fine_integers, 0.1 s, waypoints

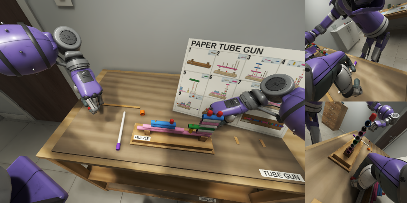R 518 -50 25, -3 8 -100, -40 91 9, 0, tips 16 35 124, 16 56 125, 7 44 64, -11 42 58. L 311 361 108, -20 5 -98, 26 96 -1, 13, tips 17 -27 106, 17 -66 108, 6 -43 74, -10 -40 66. Base. Head 28 46. Camera 174 38 433, 61 33 -72, 47 -88 0
51804,-4981,2497,6323,-30577,-1368,43,1637,3450,12415,1611,5561,12532,678,4426,6418,-1066,4245,5758,31074,36122,10823,-3894,-29057,-327,1254,1676,-2710,10611,1746,-6578,10751,599,-4349,7379,-1003,-3988,6598,0,0,0,4896,8031

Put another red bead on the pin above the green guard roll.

51757,-6701,1994,8338,-30059,-1346,0,1709,4142,12222,1801,4749,12301,672,4421,6398,-1069,4253,5760,32216,39379,8395,-8857,-27555,-1194,1315,1680,-2734,10607,1749,-6637,10729,567,-4362,7389,-1004,-3938,6556,-36,-1,1,4870,8032
